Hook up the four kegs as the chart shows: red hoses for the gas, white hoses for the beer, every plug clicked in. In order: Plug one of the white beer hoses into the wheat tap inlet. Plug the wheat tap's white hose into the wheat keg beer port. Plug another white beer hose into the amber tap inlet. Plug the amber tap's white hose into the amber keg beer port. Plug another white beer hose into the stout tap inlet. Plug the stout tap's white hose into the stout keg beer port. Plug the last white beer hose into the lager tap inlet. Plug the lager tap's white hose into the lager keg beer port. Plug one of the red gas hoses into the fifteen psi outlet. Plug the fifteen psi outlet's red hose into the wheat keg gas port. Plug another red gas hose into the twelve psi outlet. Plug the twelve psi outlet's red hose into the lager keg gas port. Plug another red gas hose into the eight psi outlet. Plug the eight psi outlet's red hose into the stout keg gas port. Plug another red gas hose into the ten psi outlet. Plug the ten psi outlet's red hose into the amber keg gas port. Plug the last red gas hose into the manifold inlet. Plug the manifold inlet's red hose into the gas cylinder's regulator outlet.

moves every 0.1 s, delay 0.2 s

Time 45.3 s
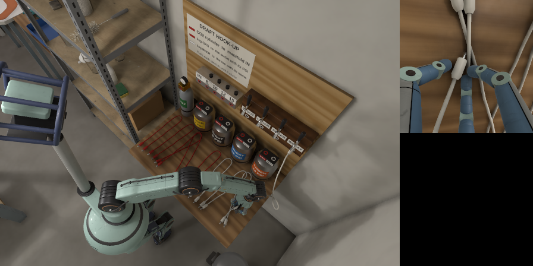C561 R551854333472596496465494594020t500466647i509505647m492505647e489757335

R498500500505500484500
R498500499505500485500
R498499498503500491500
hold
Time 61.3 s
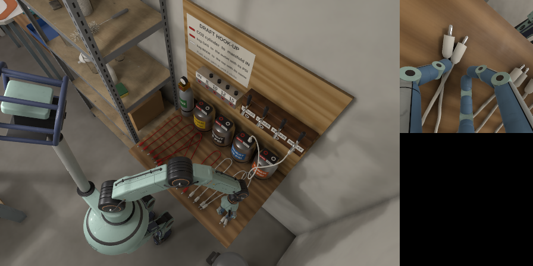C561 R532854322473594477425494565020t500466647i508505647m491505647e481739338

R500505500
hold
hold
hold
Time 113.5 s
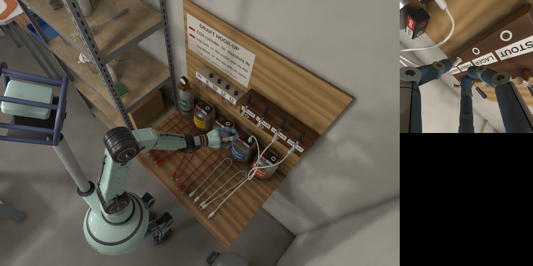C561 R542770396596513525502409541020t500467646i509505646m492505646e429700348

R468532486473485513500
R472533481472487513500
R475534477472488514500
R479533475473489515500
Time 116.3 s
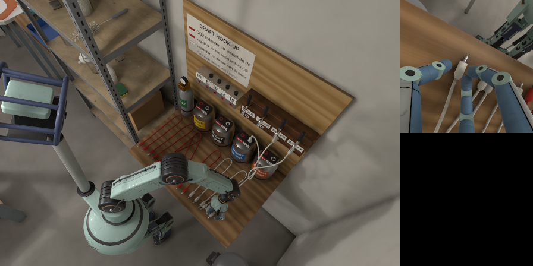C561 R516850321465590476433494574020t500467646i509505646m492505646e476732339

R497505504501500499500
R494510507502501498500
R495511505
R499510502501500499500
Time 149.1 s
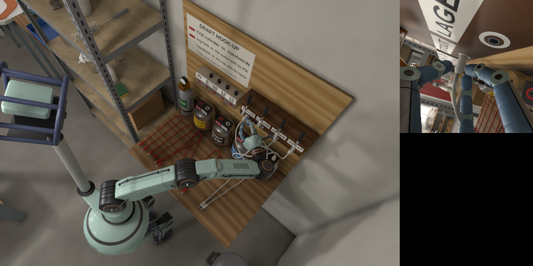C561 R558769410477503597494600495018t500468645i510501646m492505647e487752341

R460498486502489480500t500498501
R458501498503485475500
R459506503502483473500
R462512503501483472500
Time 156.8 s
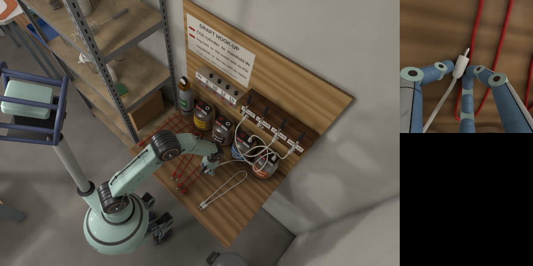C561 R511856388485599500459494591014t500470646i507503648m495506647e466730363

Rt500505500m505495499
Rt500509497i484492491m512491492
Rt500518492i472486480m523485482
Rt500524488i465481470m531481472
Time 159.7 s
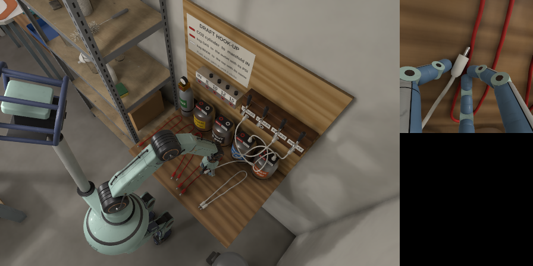C561 R511856387484599499459494591018t500466646i509505647m494504645e466731363

hold
hold
hold
hold
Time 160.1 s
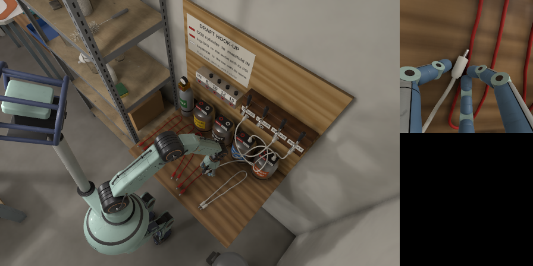C561 R510855386475597494458494591020t500466646i509505647m492505646e469734364

hold
Rt500505500i495497499m504498500
hold
Rt500505500i495497499m504498500
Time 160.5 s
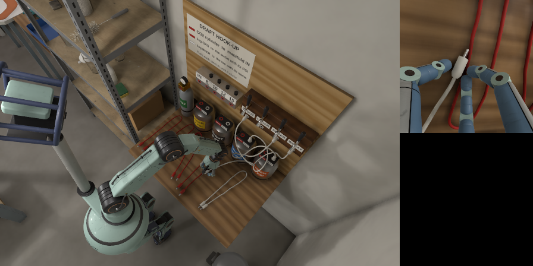C561 R510855386475597495458494591020t500466646i509505647m492505646e469734364

Rt500505500i494497499m505497499
Rt500505500m506497499
Rt500502500i494497499m506497499
Rt500505498i489495494m509495495
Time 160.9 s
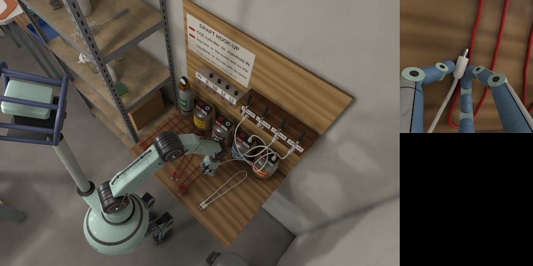C561 R510855386475597495458494591012t500472646i506503648m494503648e469734364

Rt500515494i478488484m521488485
Rt500524489i468483473m530483474
Rt500525488i467483471m531483472
Rm531483473
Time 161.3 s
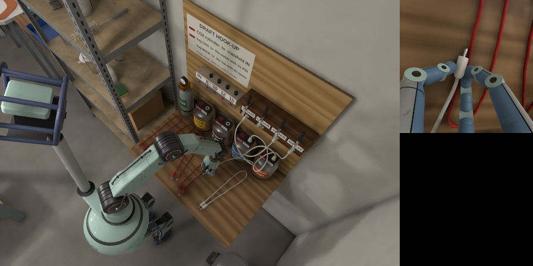C561 R510855386475597495458494591009t500474646i505501648m495502648e469734364

hold
Rt500523489
hold
hold
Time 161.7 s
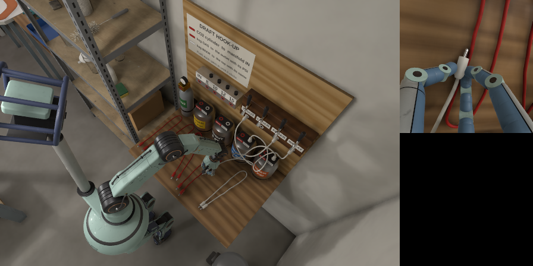C561 R510855386475597495458494591007t500476646i505501648m495502648e469734364

Rt500504498i483492488m515492489
Rt500487500i505505501m495504500
Rt500488499
Rt500489499i504505500m498503500
Rt500497500i501502498
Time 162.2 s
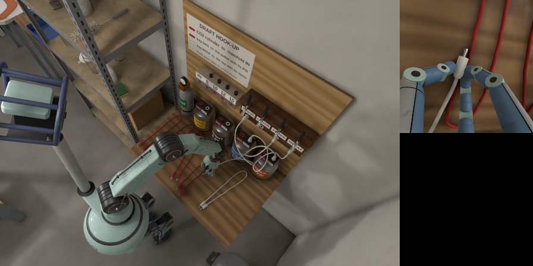C561 R510855386475597494458494591011t500472646i506501648m494502647e469734364

Rt500502501m499501500
Rt500504501
Rt500503501
hold
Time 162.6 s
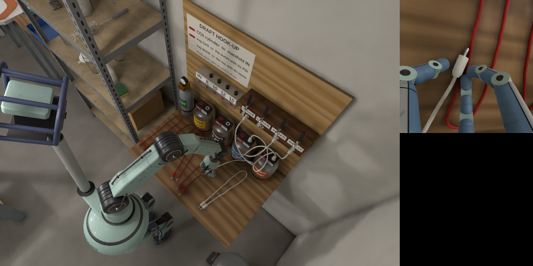C561 R510855386475597495458494591021t500463646i509505647m493504646e469734364

hold
hold
R497500499501498498500
R495499497502496496500
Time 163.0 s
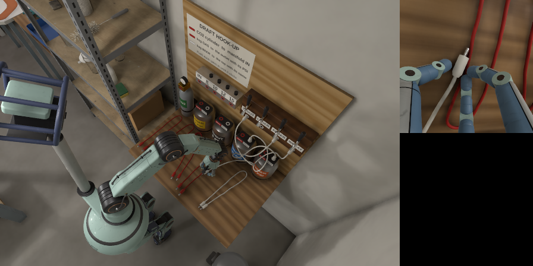C561 R510855386475597495458494591019t500466647i509505646m492504646e469734364

hold
hold
R500500500500500499500
hold
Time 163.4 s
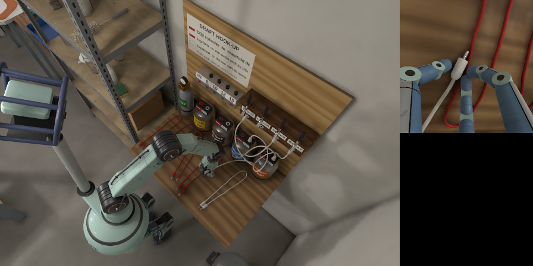C561 R509855385478598496455494589020t500466647i509505646m492505646e467732364

R499500500
Rt500505500i496498500m504498500
hold
Rt500505500i496498500m504498500
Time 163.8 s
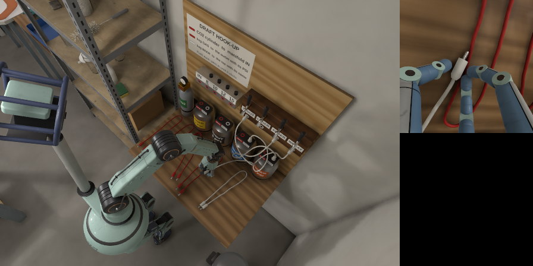C561 R509855385479598496455494589020t500467647i509505646m492505646e466731364

Rt500505500i496498500
Rt500505500i494497499m506497499
Rt500501500
Rt500506498i491496495m509495495
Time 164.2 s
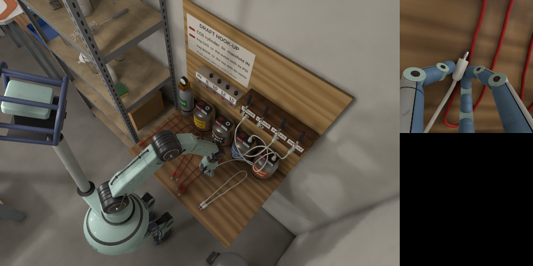C561 R509855385479598496455494589012t500473647i507503648m494503648e466731364

Rt500516494i479489486m520489486
Rt500524489i470484475m529484475
Rt500525488i469484473m531483473
Ri469484473
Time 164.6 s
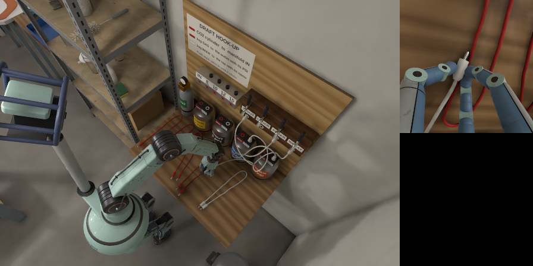C561 R509855385479598496455494589008t500475646i505501648m495502648e466731364

hold
hold
R500486500t500530483i463480463m537480463
R501472502500501499500t500531482i462480460m538479460
R503461507499503493500i462479460
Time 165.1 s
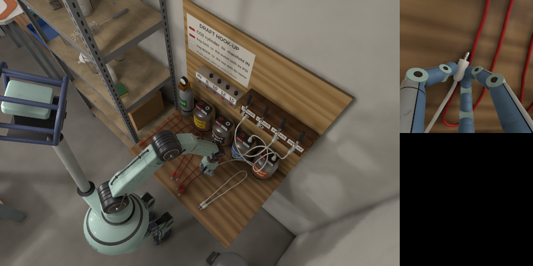C561 R509855385479598495455494589007t500476646i505501647m495502648e466731364

R504459514498505487500
R506462522499507480500m538478459
R507468526500508476500
R507470527501508475500
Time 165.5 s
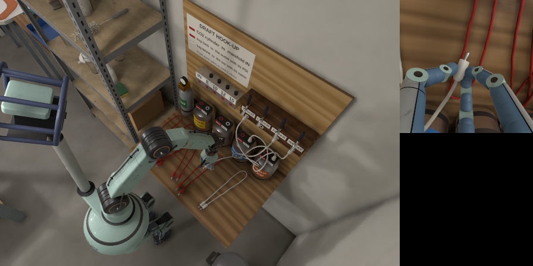C561 R511838390493600495460502592006t500477646i505502647m495502648e458721362

R507469528503506475500
R506470528505504476500
R505470527506503478500
R504471526507502480500
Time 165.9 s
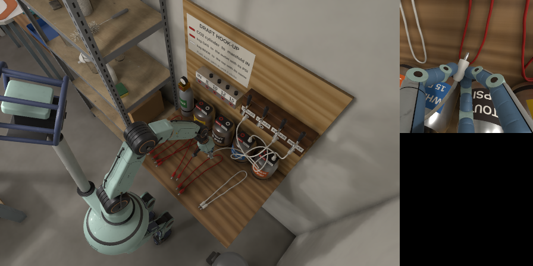C561 R515825401529596497472512595006t500477646i505502647m495502648e444712362

R504471526508501481500
R503471525508500482500
R503471524508499483500
R503471524509499484500
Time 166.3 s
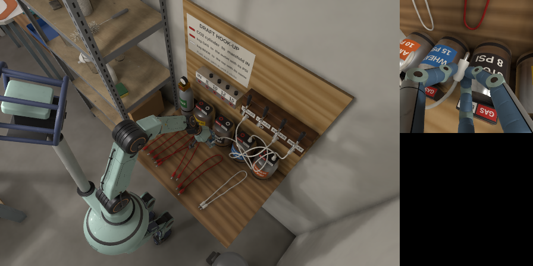C561 R518812413556583505477509597006t500477646i505502647m495502648e435707361

R502470525510498483500
R503469527511497483500
R508469528511497483500
R525478525508498488500
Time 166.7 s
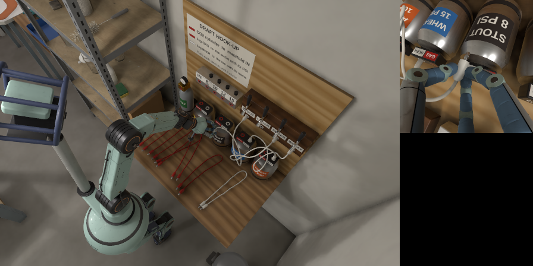C561 R519797426575563519475500597006t500477646i504502647m495502648e429704360

R540489521505499494500
R541496515
R531497509
R517498504
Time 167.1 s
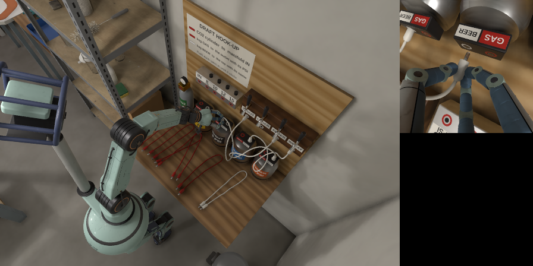C561 R531791435581553525474495596006t500477646i504502647m495502648e433707363

hold
hold
hold
hold
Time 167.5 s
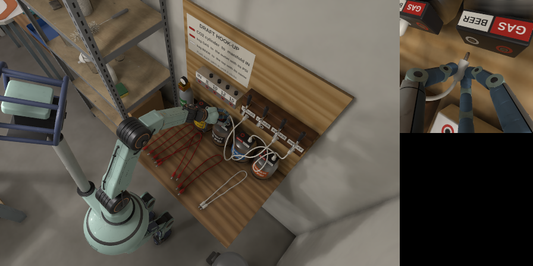C561 R537790437582552525473495596006t500477646i504502647m495502648e437710366

hold
hold
hold
hold
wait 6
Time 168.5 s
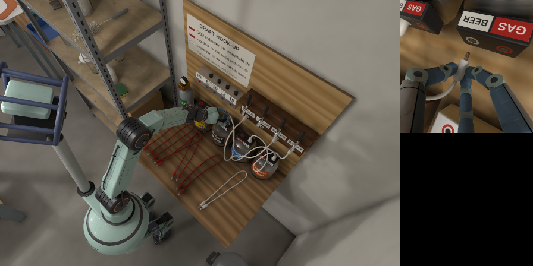C561 R537790437582552525473495596006t500477646i504502647m495502648e437710366

hold
hold
hold
hold
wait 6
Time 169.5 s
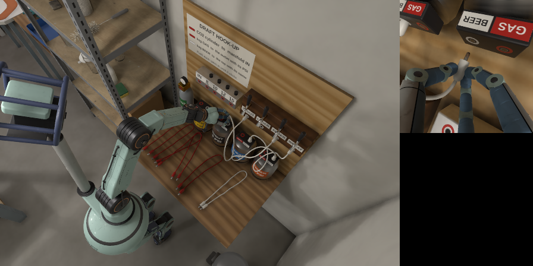C561 R537790437582552525473495596006t500477646i504502647m495502648e437710366

R501504500499499500500
R502508500498499500500
R502510500498499500500
R501509500498499500500
R501508500
R500506500
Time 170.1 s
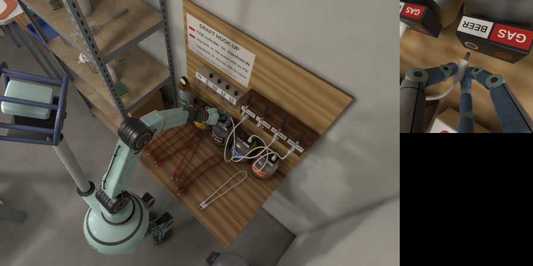C561 R538793437581553525472497596006t500477646i504502647m495502648e438711367

R500505500
R500503500
R500502500
hold
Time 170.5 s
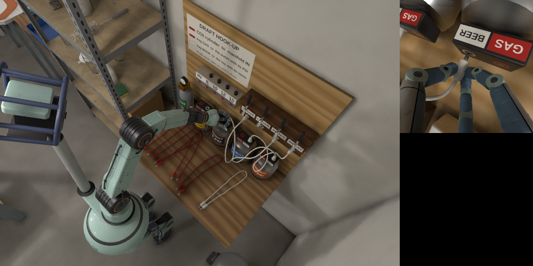C561 R538796437581553525472498596006t500477646i504502647m495502648e439712368

hold
hold
R501504501500500501500
R501507501500500502500
R501509500
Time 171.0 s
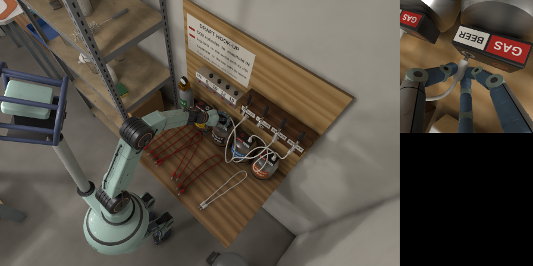C561 R538796436581553525472498596006t500477646i504502647m495502648e439712368

R501511500m539479459
R501510500
R501512500
R501512500
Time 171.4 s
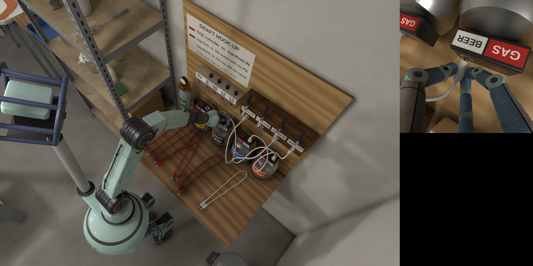C561 R538798436581554525472498596006t500477646i503502647m494502648e440713369

R502512500
R502512501
hold
hold
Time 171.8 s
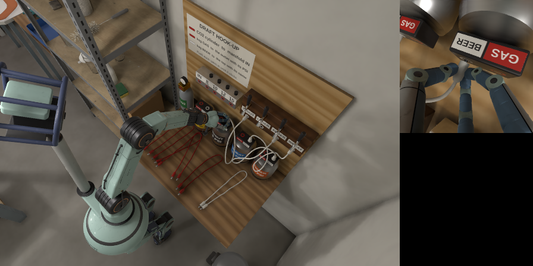C561 R538799436581553525472498596006t500478645i503502647m493502648e440713369

hold
hold
hold
R501512501
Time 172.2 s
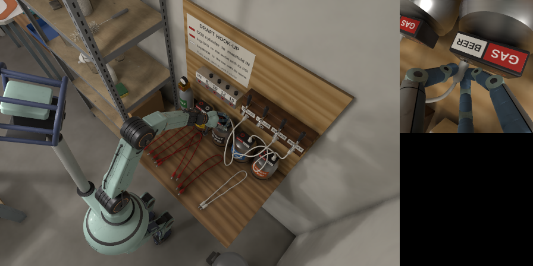C561 R538799436581553525472498596006t500478645i502502647m493502648e440713369

hold
hold
hold
hold
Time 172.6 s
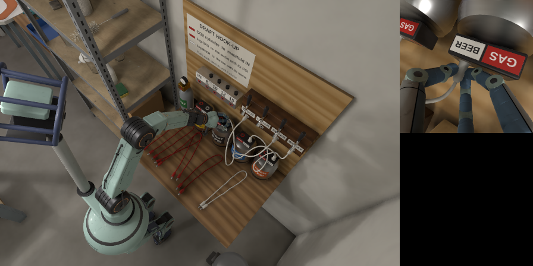C561 R538800436581553525472498596006t500478645i502502647m493502648e440714369

hold
hold
hold
R501506501
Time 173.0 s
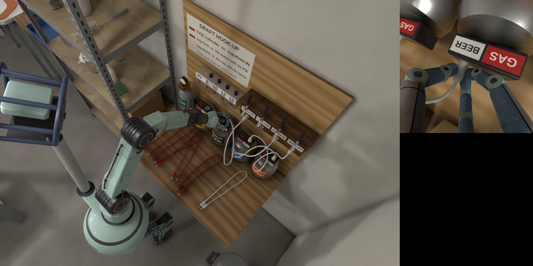C561 R538800436581553525472498596006t500478645i502502647m493502648e440714369

R501504501
hold
hold
hold
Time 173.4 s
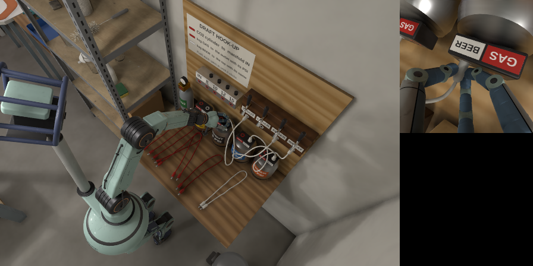C561 R538800436581554525472498596006t500478645i503502647m493502648e440714369

hold
hold
Rt500512494i477486479m527486477
Rt500482500i506503500m498503499
Rt500484499
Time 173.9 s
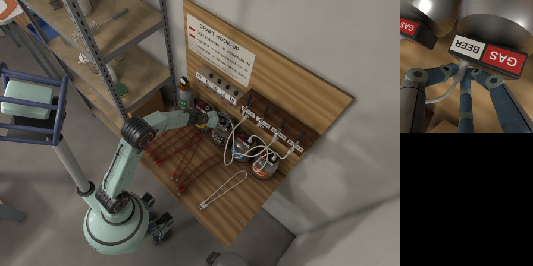C561 R538799436581554525472498596006t500478645i503502647m493502648e440713369

Rt500483498
Rt500497500i509505502
Rt500505501i514505503
Rt500508501i516505504
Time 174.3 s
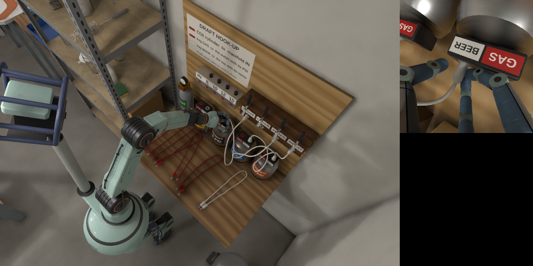C561 R538800436580554525472498596022t500460644i503504645m490505648e440714369

Rt500506501i520505506
Ri522504507
Ri522502507
Ri521501506
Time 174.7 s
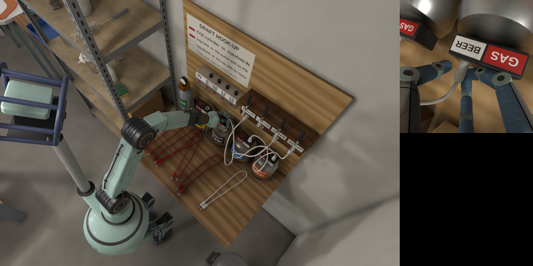C561 R538800436580554525472497596018t500468645i506505645m491506647e440713369

R499505501i521500506
R497504500i520499506
R488498497
R476490494
R464480490i512501502
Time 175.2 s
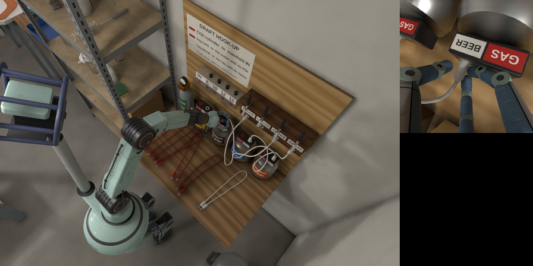C561 R538799436580554525472497596019t500468645i509505648m491505647e440713369

R457472486i498503498
R453468484t500499501i492502497
R451469481
R453476472t500498501
